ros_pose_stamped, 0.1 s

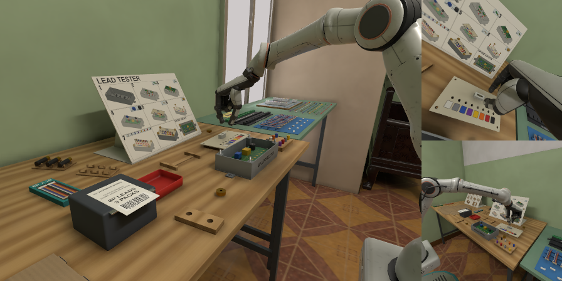R 705 -359 91, 6 -1 -100, 99 -9 6, 9, tips 22 45 176, 22 88 178, 9 62 106, -14 57 94, -30 56 85. Base. Camera 255 513 317, 49 -82 -31, -85 -52 2
pose: {position: {x: 0.7047, y: -0.3591, z: 0.0913}, orientation: {x: 0.737, y: 0.676, z: 0.017, w: 0.023}}
gripper: {position: 0.0086}
thumb: {thumb_x: 0.0215, thumb_y: 0.0452, thumb_z: 0.1764}
index: {index_x: 0.0218, index_y: 0.0878, index_z: 0.1783}
middle: {middle_x: 0.0088, middle_y: 0.0623, middle_z: 0.1058}
ring: {ring_x: -0.0144, ring_y: 0.0572, ring_z: 0.0941}
little: {little_x: -0.0305, little_y: 0.0556, little_z: 0.0848}
base: {forward: 0.0000, left: 0.0000, turn_left: 0.000}

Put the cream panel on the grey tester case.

pose: {position: {x: 0.7127, y: -0.3640, z: 0.0903}, orientation: {x: 0.699, y: 0.714, z: 0.021, w: 0.023}}
thumb: {thumb_x: 0.0216, thumb_y: 0.0454, thumb_z: 0.1766}
index: {index_x: 0.0217, index_y: 0.0884, index_z: 0.1782}
middle: {middle_x: 0.0087, middle_y: 0.0622, middle_z: 0.1058}
ring: {ring_x: -0.0145, ring_y: 0.0572, ring_z: 0.0943}
little: {little_x: -0.0297, little_y: 0.0554, little_z: 0.0846}
